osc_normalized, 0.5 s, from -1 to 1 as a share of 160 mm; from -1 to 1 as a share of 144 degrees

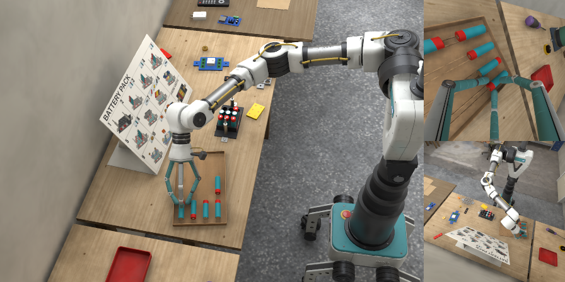R 689 219 826, -6 64 -76, 77 52 38, 26, tips 0 -20 199, 17 10 200, -16 9 200. Base. Camera 380 973 2176, 15 -60 -79, -98 -17 -6

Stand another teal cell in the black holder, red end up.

[0.000, -0.002, -0.025, 0.000, 0.000, 0.000, 0.95, 0.000, 0.045, -0.010, -0.061, -0.035, -0.017, 0.057, -0.033, -0.018, 0.000, 0.000, 0.000]
